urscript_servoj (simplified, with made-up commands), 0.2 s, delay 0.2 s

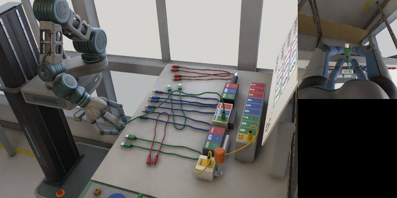R joints -35 125 32 131 -42 24 -137, 407 -137 851, 61 19 -77, 31 84 45, 39, tips 0 -29 157, 29 0 158, 0 29 157, -27 0 157. Torso joints 583. Base. Camera 953 -899 1634, -37 72 -59, 92 38 -12
servoj([-0.6021, 2.1732, 0.5608, 2.2890, -0.7342, 0.4163, -2.3952])
rq_move(193)
set_thumb([0.000, -0.029, 0.157])
set_index([0.029, 0.000, 0.158])
set_middle([0.000, 0.029, 0.157])
set_ring([-0.027, 0.000, 0.157])
set_torso([0.583])
set_base([0.000, 0.000, 0.0000])

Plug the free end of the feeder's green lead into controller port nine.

servoj([-0.6048, 2.1705, 0.5591, 2.2908, -0.7318, 0.4124, -2.3906])
rq_move(213)
set_thumb([0.000, -0.024, 0.157])
set_index([0.024, 0.000, 0.158])
set_middle([0.000, 0.019, 0.158])
set_ring([-0.024, 0.000, 0.158])
set_base([0.000, 0.000, -0.0001])
